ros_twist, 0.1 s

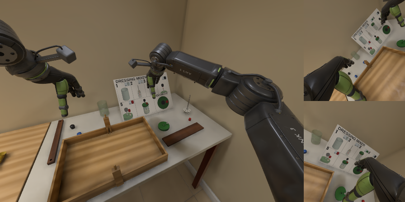R 624 -58 276, 2 -2 -100, 99 10 2, 96, tips 15 -12 123, 21 106 124, 4 106 125, -13 107 122, -28 104 102. L 455 232 329, 0 -1 -100, -100 0 0, 96, tips 15 12 123, 21 -106 124, 4 -106 125, -13 -107 122, -28 -104 102. Base. Head -6 32. Camera 103 -1 538, 84 -10 -53, -11 -99 1

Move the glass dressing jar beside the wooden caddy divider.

right_twist: {linear: {x: 0.019, y: -0.016, z: -0.012}, angular: {x: 0.02, y: 0.02, z: 0.00}}
right_gripper: {position: 0.096}
right_thumb: {thumb_x: 0.000, thumb_y: 0.000, thumb_z: 0.000}
right_index: {index_x: 0.000, index_y: 0.000, index_z: 0.000}
right_middle: {middle_x: 0.000, middle_y: 0.000, middle_z: 0.000}
right_ring: {ring_x: 0.000, ring_y: 0.000, ring_z: 0.000}
right_little: {little_x: 0.000, little_y: 0.000, little_z: 0.000}
left_twist: {linear: {x: 0.020, y: -0.017, z: -0.005}, angular: {x: 0.02, y: 0.02, z: 0.00}}
left_gripper: {position: 0.096}
left_thumb: {thumb_x: 0.000, thumb_y: 0.000, thumb_z: 0.000}
left_index: {index_x: 0.000, index_y: 0.000, index_z: 0.000}
left_middle: {middle_x: 0.000, middle_y: 0.000, middle_z: 0.000}
left_ring: {ring_x: 0.000, ring_y: 0.000, ring_z: 0.000}
left_little: {little_x: 0.000, little_y: 0.000, little_z: 0.000}
cmd_vel: {linear: {x: 0.205, y: -0.140}, angular: {z: -0.43}}
head: {pan: 0.00, tilt: 0.00}
